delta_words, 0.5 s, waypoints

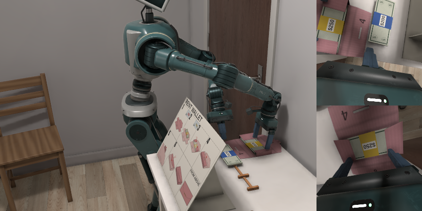R 422 802 1371, -18 98 -7, -21 3 98, 104. L 258 791 1402, 11 82 -56, -98 -2 -22, 0. Base. Camera 828, -2 40 92, 100 6 0

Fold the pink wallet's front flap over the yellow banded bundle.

R left 1 down 7 away 1 tipaway 1 ccw 1 L left 4 down 27 near 4 tipnear 1 cw 1 tipleft 3
